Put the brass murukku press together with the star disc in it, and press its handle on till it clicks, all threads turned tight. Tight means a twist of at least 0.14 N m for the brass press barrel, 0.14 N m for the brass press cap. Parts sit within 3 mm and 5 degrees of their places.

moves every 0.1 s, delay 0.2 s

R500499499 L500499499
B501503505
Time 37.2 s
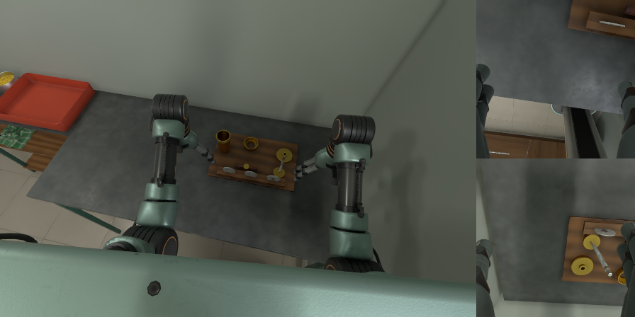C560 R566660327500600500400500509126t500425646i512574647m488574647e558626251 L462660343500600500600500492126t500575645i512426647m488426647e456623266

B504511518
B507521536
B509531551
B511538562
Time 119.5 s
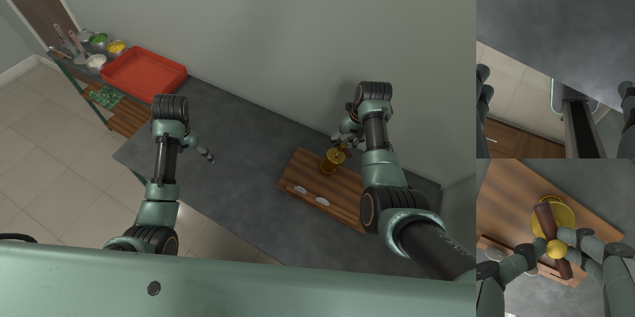C560 R594666361507600500599493509011t500484644i512509645m488515646e577608282 L462660342500600500600500492126t500575645i512426647m488426647e456623266

R500503499
hold
R499500498
hold
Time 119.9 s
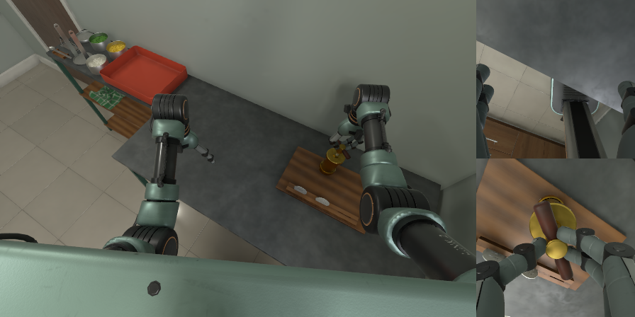C560 R594669361507600500599493509011t500484644i512509645m488515646e577608282 L462660342500600500600500492126t500575645i512426647m488426647e456623266

hold
R500502499
R500505499
R499507499
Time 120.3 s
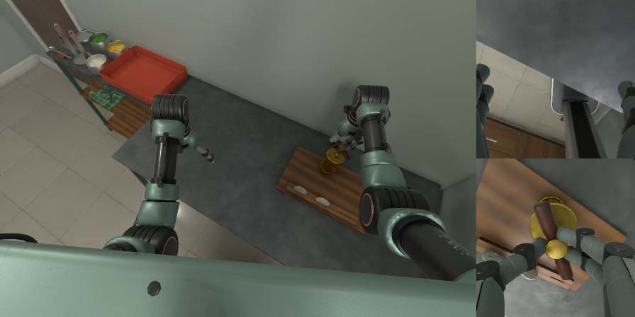C560 R594669361507600500599493509011t500484644i512509645m488515646e577608282 L462660342500600500600500492126t500575645i512426647m488426647e456623266

R499507499
R499509498
R499511499
hold
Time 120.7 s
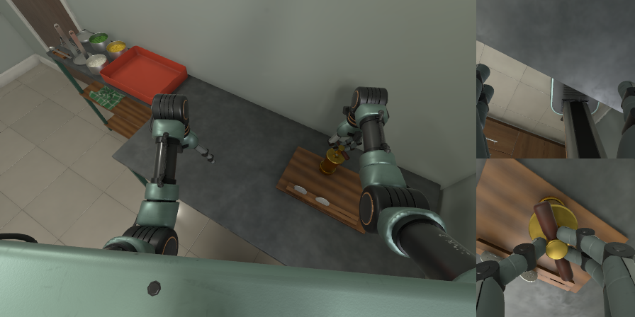C560 R595671361507600501599493509011t500484644i512509645m488515645e577608283 L462660343500600500600500492126t500575645i512426647m488426647e456623266

R500510498t500526486m500478490
hold
hold
R500502497
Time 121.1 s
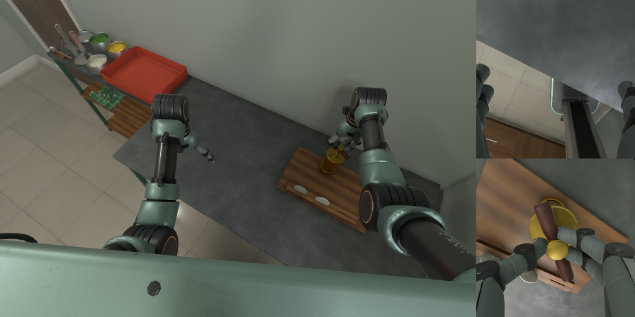C560 R595671362508600501599492509011t500484643i512509645m488515645e577607284 L462660343500600500600500492126t500575645i512426647m488426647e457623267

R500492497
R500482499
R500472499
R499470497
R499474497
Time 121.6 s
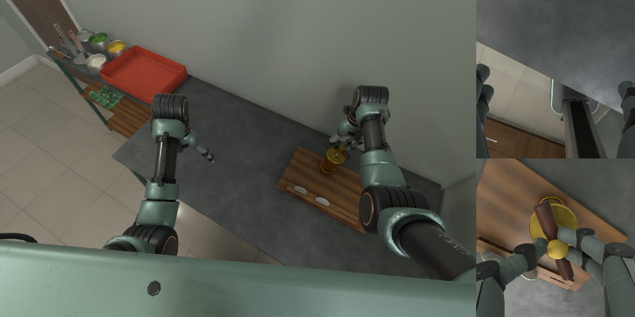C560 R594669360507600500599493509011t500484643i512509645m488516646e576608281 L462660342500600500600500492126t500575645i512426647m488426647e456623266

R499484499
hold
hold
R499498499
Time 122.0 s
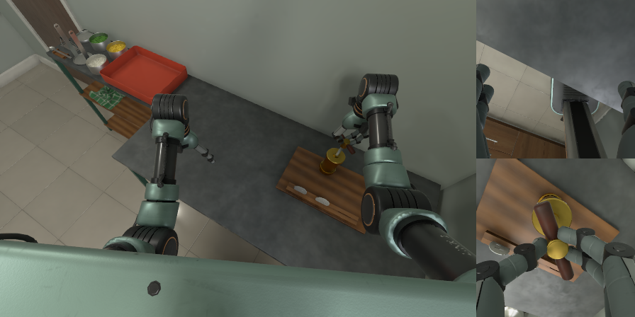C560 R594659361507600500599493509011t500484643i512509645m488516646e577608282 L462659342500600500600500492126t500575645i512426647m488426647e456623266

hold
hold
hold
hold
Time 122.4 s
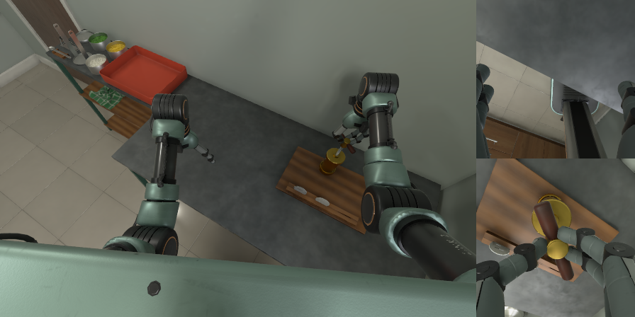C560 R594659361507600500599493509011t500484643i512509645m488516646e577608281 L462660342500600500600500492126t500575645i512426647m488426647e456623266

R500508499
R499518499
R499522499
R499520499
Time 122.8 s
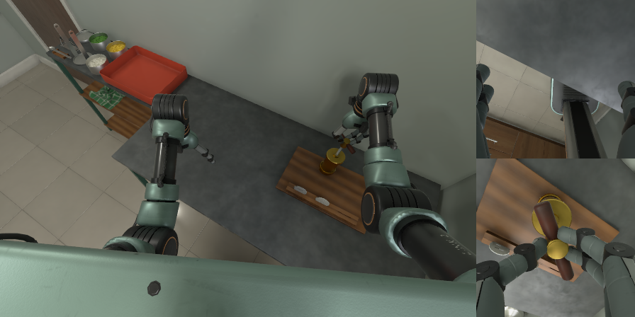C560 R594660361507600500599493509011t500484643i512509645m488516646e577608282 L462660342500600500600500492126t500575645i512426647m488426647e456623266

R500515499
R499510498
hold
R499500498
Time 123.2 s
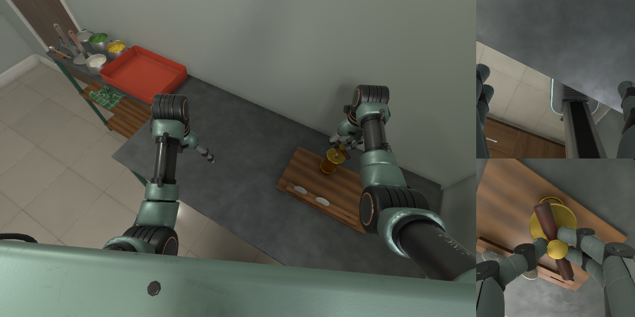C560 R594670361507600500599493509011t500484643i512509645m488516646e576608282 L462660342500600500600500492126t500575645i512426647m488426647e456623266

hold
hold
Rt500520491i500485493m500482493
Rt500507497i500495498m500494498
R500499498t500499500i500501500m500501500
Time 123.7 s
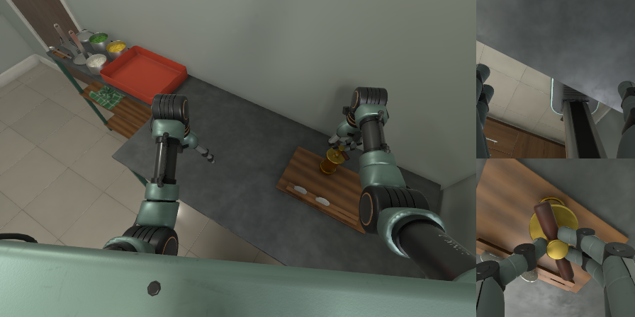C560 R594671361507600500599493509011t500484643i512509645m488516646e577608282 L462660342500600500600500492126t500575645i512426647m488426647e456623266

R500498498t500498500i500502500m500502500
R500492499t500497500i500503500m500503500
R500485499t500497500i500504500m500504500
R500476499t500486501i500519500m500512500
R500470498t500485501i500520500m500513500
R500466499t500489501i500517500
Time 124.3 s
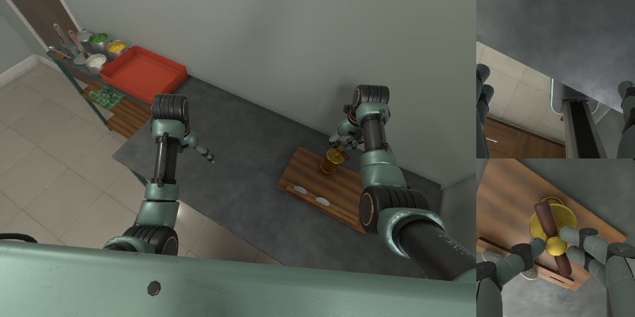C560 R594669361507600500599493509017t500481644i512512646m488519646e577608282 L462660342500600500600500492126t500575645i512426647m488426647e456623266

R499466499i500508501
R499471499m500503501
R499478499
R500488499t500499500
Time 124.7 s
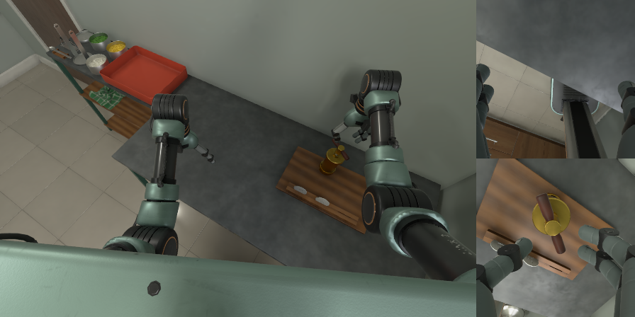C560 R594657361507600500599493509047t500467645i512531646m488531646e578608282 L462660342500600500600500492126t500575645i512426647m488426647e456623266

hold
R499499499
hold
hold
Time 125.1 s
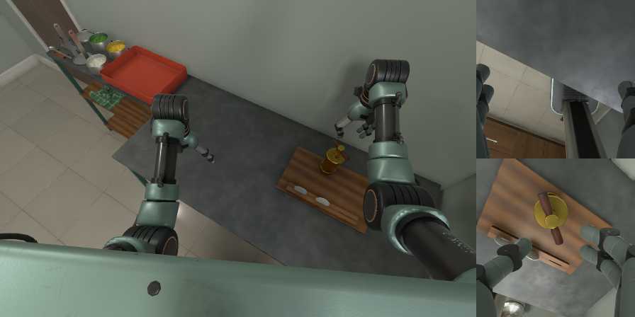C560 R595650361507600500599493509049t500466645i512533647m488533647e578607283 L462660342500600500600500492126t500575645i512426647m488426647e456623266

hold
hold
hold
hold
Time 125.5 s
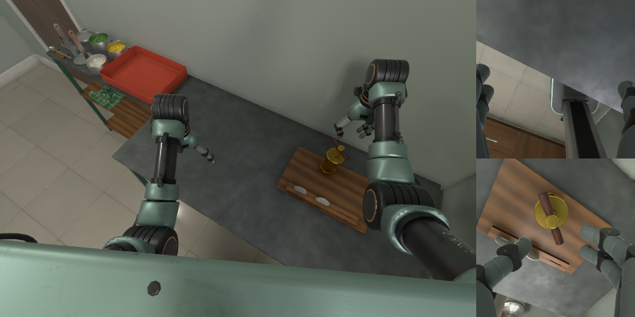C560 R594650361507600500599493509050t500466645i512533647m488533647e578607283 L462660342500600500600500492126t500575645i512426647m488426647e456623266

hold
hold
hold
hold
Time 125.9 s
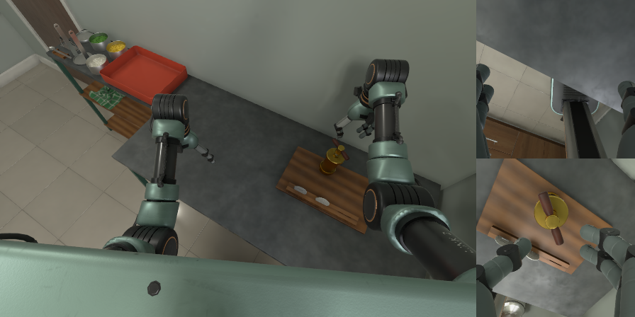C560 R594650361507600500599493509050t500466645i512533647m488533647e578607283 L462660342500600500600500492126t500575645i512426647m488426647e456623266

done
